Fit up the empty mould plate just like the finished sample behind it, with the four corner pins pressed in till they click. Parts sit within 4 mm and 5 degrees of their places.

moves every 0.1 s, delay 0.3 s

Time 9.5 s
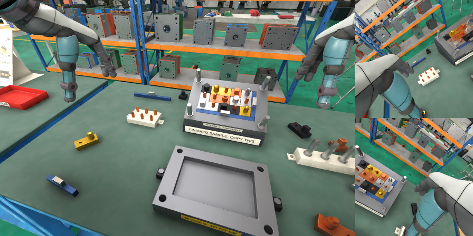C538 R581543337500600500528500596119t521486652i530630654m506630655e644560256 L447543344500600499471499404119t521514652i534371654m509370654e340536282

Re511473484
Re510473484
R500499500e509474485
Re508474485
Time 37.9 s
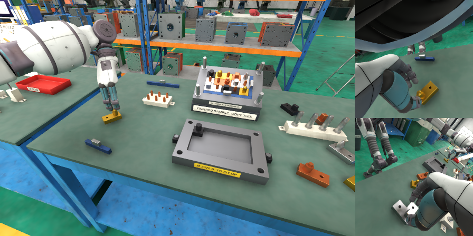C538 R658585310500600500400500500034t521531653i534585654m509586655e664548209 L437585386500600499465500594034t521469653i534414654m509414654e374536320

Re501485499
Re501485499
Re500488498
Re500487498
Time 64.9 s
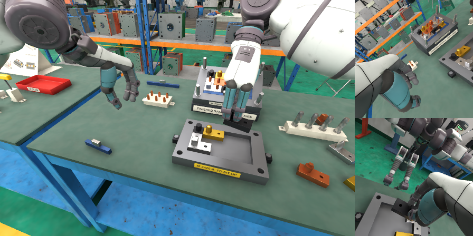C538 R536563335499600501454501411007t521543653i534571655m509571654e622531284 L461561353500600500455500411028t521466653i534417654m509418654e342525285

R498525499e498514502
R500514499500499500500e500507500
hold
hold
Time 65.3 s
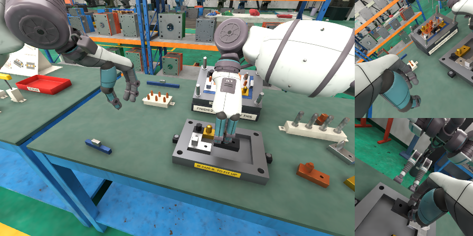C538 R532580333499600500472499404007t521543653i534571655m509571654e618533288 L461561353500600500455500411028t521466653i534417654m509418654e342525285

hold
R499500500499500498500e496495503
R499503500498500497500e493491505
R498504500497500496500e494489504
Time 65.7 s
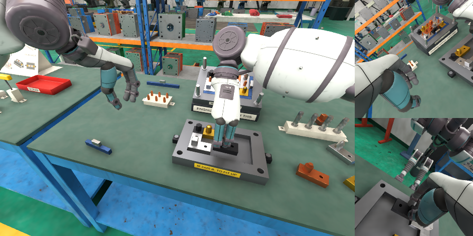C538 R532582333499600500472500404007t521543653i534571655m509571654e618535288 L461561353500600500455500411028t521466653i534417654m509418654e342525285

R498503500498500497500e494489504
R499505500499500498500e497495502
R500507500e499502501
R500510499e499505501
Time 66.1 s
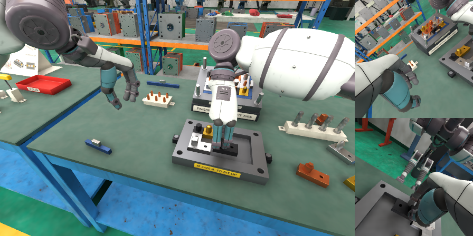C538 R532584332504600497472498404007t521543653i534571655m509571654e616532289 L461561353500600500455500411028t521466653i534417654m509418654e342525285

R500509500e499504501
R498504502e497501502
R497501503e496501503
R497498503e496499503
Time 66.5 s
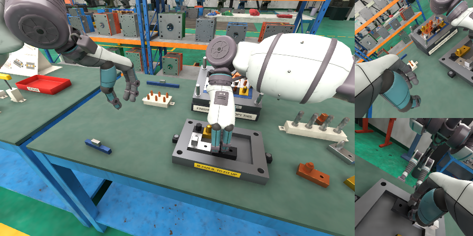C538 R532588332505600496472498404007t521543653i534571655m509571654e615532290 L461561353500600500455500411028t521466653i534417654m509418654e342525285

R498500503e497500502
R499500502e497500502
R500501500e500500500
hold
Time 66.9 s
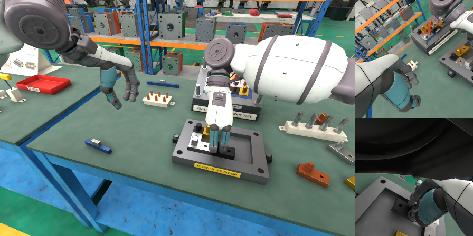C538 R531589333505600496472498404007t522543653i534571655m509571654e614533291 L461561353500600500455500411028t521466653i534417654m509418654e342525285

Rt502522492m499491496
hold
hold
R499500500t501511496i499494498m500495498
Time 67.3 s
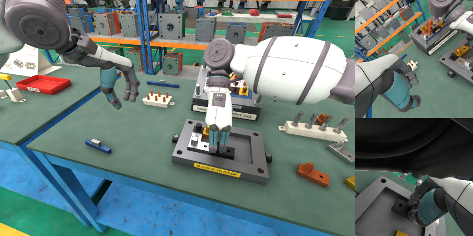C538 R531589334505600496472498404007t522543653i534571655m509571654e614533291 L461561353500600500455500411028t521466653i534417654m509418654e342525285

Rt501500500i500499500m501500500
Rt500499500i500501500m500501500
hold
R500499501t499500500i500501500m500501500
Rt499500500i500501500m500501500
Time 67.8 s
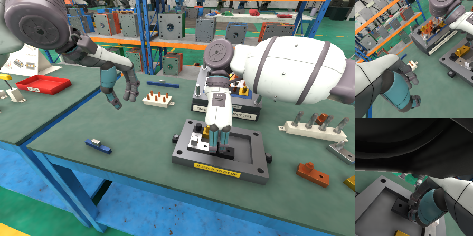C538 R530589334505600496472498404010t522542653i534572655m509572654e613533291 L461561353500600500455500411028t521466653i534417654m509418654e342525285

R500499500t500497500i500504500m500504500
R500497500t500499499i499501499m500502499
R500489500t500496500i500504500m500505500
R502480499500502500500t500493500i500507500m500507500
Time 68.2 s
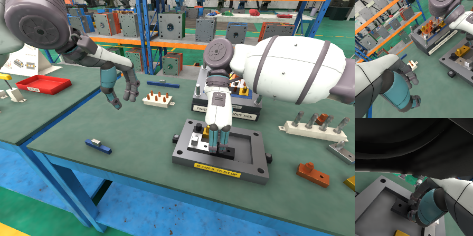C538 R530589334505600496472498404012t521541653i534573655m509573654e613533291 L461561353500600500455500411028t521466653i534417654m509418654e342525285

R511474497500509500500t500492500i500509500m500509500e514486489
R521473495500518501500t500494500i500507500m500506500e527486479
R529482493500525501500e537490469
R533493492500528501500
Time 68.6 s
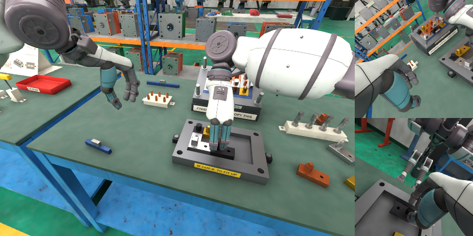C538 R531583333505600496470498405024t521535653i534579655m509580654e614531290 L461561353500600500455500411028t521466653i534417654m509418654e342525285

R534498492501529501500
R534501491501530501500e542502455
R534500491501530501500e540500452
R533499491501529501500e536502452
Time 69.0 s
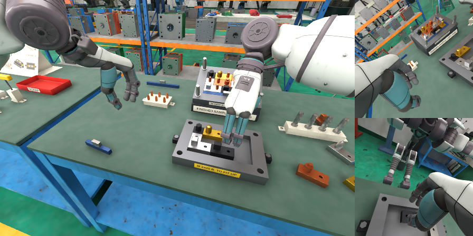C538 R543577331503600496437498422033t521531653i534584655m509584654e628527279 L461562353500600500455500411028t521466653i534417654m509418654e342525285

R533500491501529501500e533500450
R534500492501530501500
R534500491501530500500
R533500491501529500500
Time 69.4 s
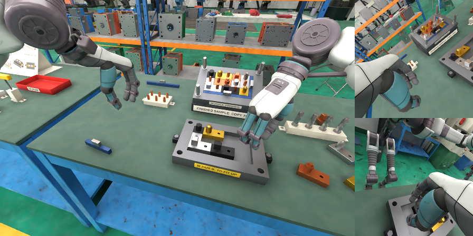C538 R557577327501600497410499457033t521531653i534584655m509584654e644527259 L461561353500600500455500411028t521466653i534417654m509418654e342525285

R532499492501529500500e521500448
R533500491501529500500e518496447
R533501491502529500500
R532501491502529500500
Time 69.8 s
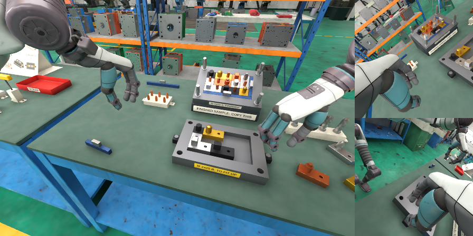C538 R572577324499600498400499501033t521531653i534584655m509584654e656528237 L461562353500600500455500411028t521466653i534417654m509418654e342525285

R531508491501528500500
R528514493501525499500
R519518496501517499500
R509518498500508500500
